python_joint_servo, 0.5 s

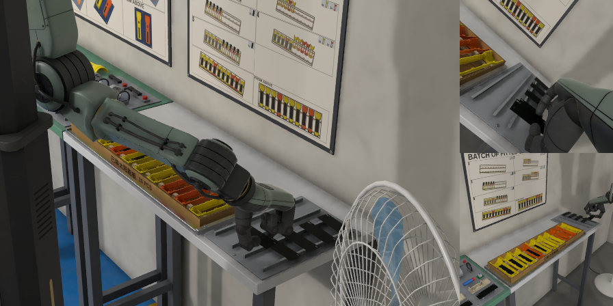R joints 103 4 81 41 -73 -83, 121 -451 47, 5 -9 -99, 88 -48 8, 10, tips 23 36 129, 24 76 131, 8 53 77, -13 50 69. Torso joints 829. Base. Camera -1048 -806 870, 83 31 -46, 36 -93 2
arm.servo_j([1.789, 0.062, 1.414, 0.718, -1.269, -1.457])
arm.gripper.move(0.010)
arm.move_thumb(0.023, 0.036, 0.129)
arm.move_index(0.024, 0.076, 0.131)
arm.move_middle(0.008, 0.053, 0.077)
arm.move_ring(-0.013, 0.050, 0.069)
torso.move(0.829)
base.move(0.000, 0.000, 0.000)

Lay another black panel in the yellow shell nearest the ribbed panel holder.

arm.servo_j([1.636, 0.039, 1.485, 0.730, -1.586, -1.938])
arm.gripper.move(0.000)
arm.move_thumb(0.023, 0.041, 0.127)
arm.move_index(0.025, 0.070, 0.128)
arm.move_middle(0.008, 0.054, 0.076)
arm.move_ring(-0.013, 0.051, 0.067)
